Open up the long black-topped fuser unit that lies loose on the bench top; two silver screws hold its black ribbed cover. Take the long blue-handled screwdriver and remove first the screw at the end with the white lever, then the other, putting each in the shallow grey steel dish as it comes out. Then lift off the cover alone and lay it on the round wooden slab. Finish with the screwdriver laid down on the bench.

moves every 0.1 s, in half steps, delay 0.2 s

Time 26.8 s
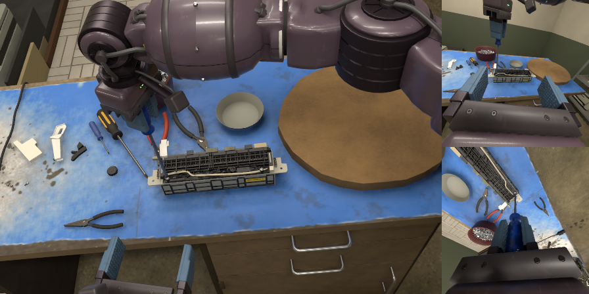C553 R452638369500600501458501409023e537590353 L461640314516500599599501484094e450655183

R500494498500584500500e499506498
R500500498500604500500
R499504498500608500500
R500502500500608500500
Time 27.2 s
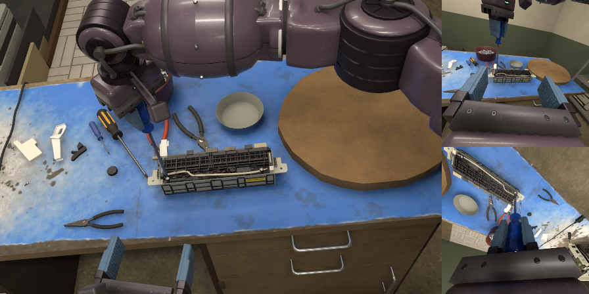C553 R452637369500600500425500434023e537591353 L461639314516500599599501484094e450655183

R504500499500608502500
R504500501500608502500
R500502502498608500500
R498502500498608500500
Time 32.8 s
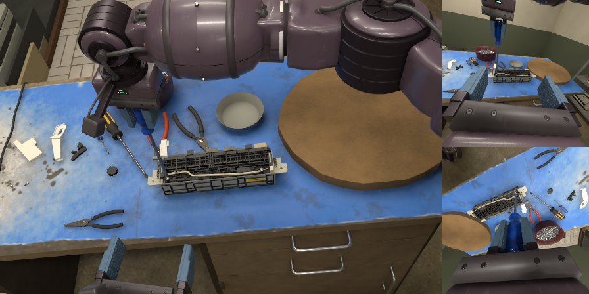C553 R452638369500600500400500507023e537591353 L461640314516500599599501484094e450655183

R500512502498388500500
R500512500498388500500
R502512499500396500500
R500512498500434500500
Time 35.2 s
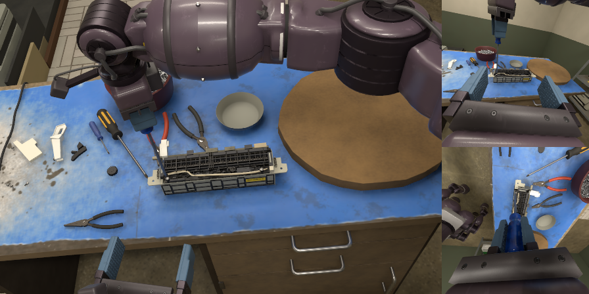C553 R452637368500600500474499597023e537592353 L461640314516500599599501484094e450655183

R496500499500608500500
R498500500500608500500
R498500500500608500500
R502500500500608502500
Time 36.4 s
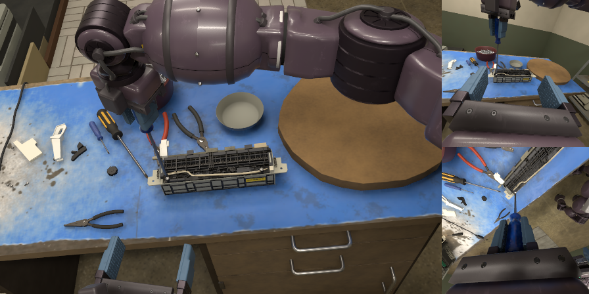C553 R451637368500600501582500442023e536595352 L461640314516500599599501484094e450655183

R500498502500600500500
R500500502498562500500
R499504498500522500500
R502510500500504500500
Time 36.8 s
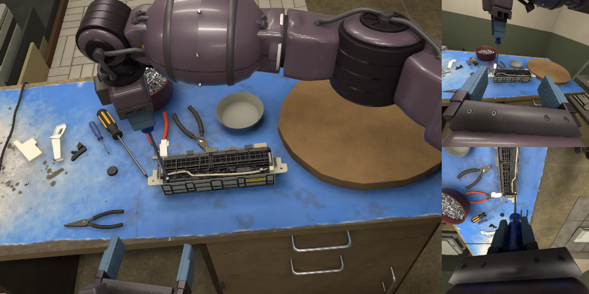C553 R452637369500600501526500404023e536596352 L461640314516500599599501484094e450655183

R500512500
R500512500
hold
hold
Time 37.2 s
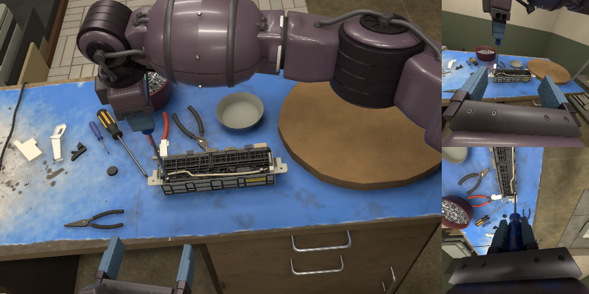C553 R451638369500600500517500401023e536597352 L461639314516500599599501484094e450655183

hold
R500512500500454500500
R502512500500410500500
R501512502498392500500
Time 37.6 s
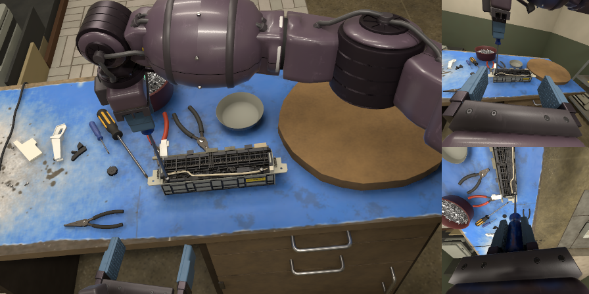C553 R451638368500600501520501402023e536597352 L461640314516500599599501484094e450655183

R501512502498388500500
R499512498500388498500
R497512497500388498500
R500512498500388500500
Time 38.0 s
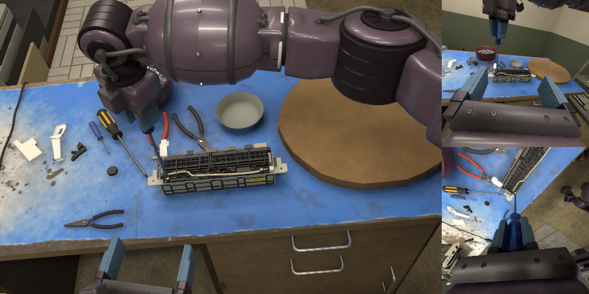C553 R452638369500600500584500445023e537596353 L461640314516500599599501484094e450655183

R500512498500388500500
R500512502498388500500
R500512502498388500500
R500512498500388500500
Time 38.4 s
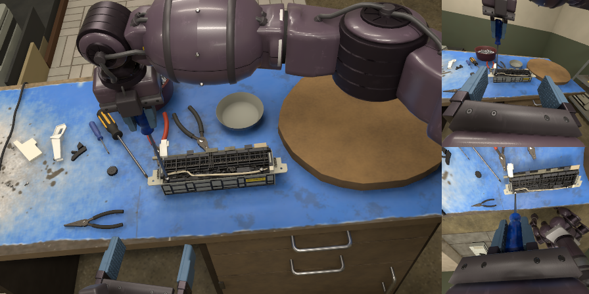C553 R452638368501600501597499523023e537594353 L461640314516500599599501484094e450655183

R504512499500388502500
R500512500498388500500
R501512502498388500500e500508500
R500512502498388500500e500508498
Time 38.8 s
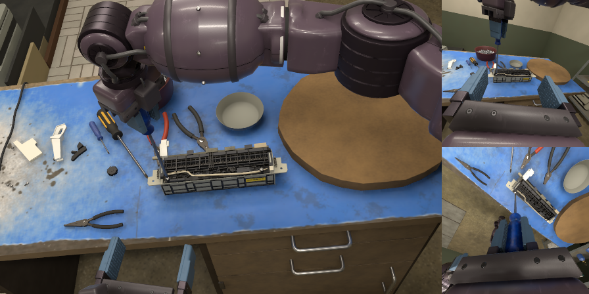C553 R452638368500600501550499587023e537593353 L461640314516500599599501484094e450655183

R500512502498390500500e502506500
R500512502498390500500e501502502
R500512498500388500500e503502503
R500512498500388500500e504502501
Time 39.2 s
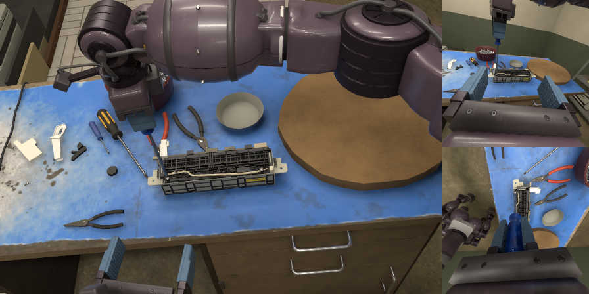C553 R452638369500600501472499596023e537593353 L461640314516500599599501484094e450655183

R500512502498388500500e500504500
R501512502498388500500e500504502
R500512502498388500500e500502500
R500512498500388500500e498502500
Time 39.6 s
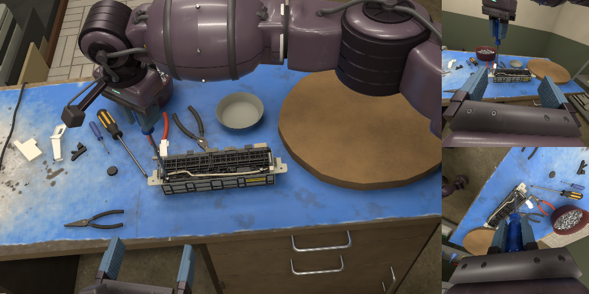C553 R452638369500600501411500546023e537592353 L461640314516500599599501484094e450655183

R497512497500388498500e498502500
R498512501499388498500e496502499
R498512501499388498500e499504498
R502512499500388500500
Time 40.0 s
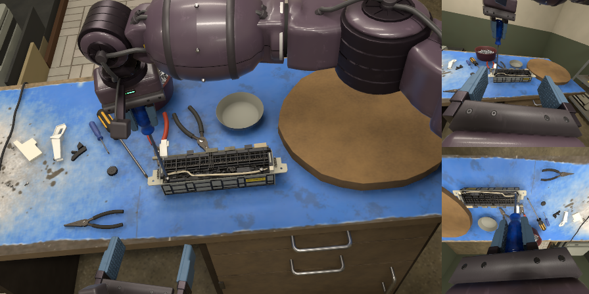C553 R452638369500600501406501467023e537591353 L461640314516500599599501484094e450655183

R500512498500396500500
R500512502498434500500
R496512501499474498500
hold
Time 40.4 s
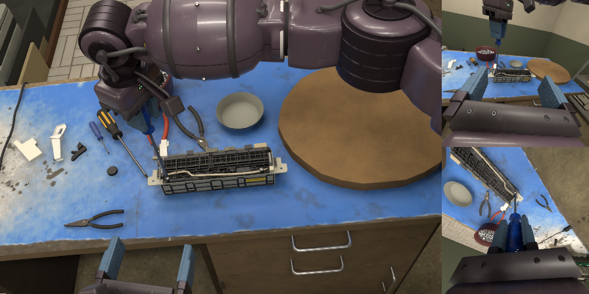C553 R452638369500600501454500411023e537591354 L461639314516500599599501484094e450655183

R500512498500496500500
hold
hold
hold
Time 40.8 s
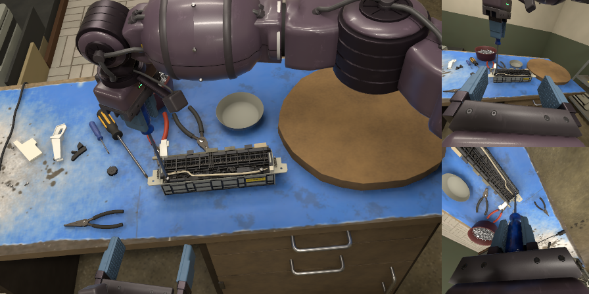C553 R452638369500600501458501409023e536591353 L461640314516500599599501484094e450655183

R500502500
R500494502498506500500
R500494502498542500500
R500494500500584500500
R501498496502604500500
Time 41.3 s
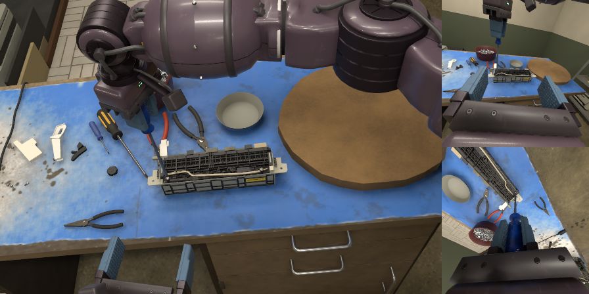C553 R451638369500600500453500412023e537591353 L460640314516500599599501484094e450656183

R504502501500608502500
R504504499500608502500
R500500498500608500500
R499500498500608500500
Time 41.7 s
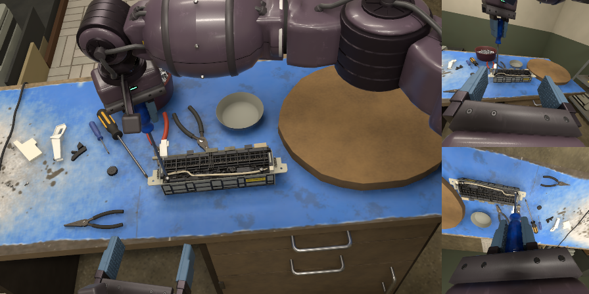C553 R452637369500600500405500469023e537590354 L461639314516500599599501484094e450655183

R500500498500608502500
R503502503498608501500
R499500504498608500500
R499502498500608500500
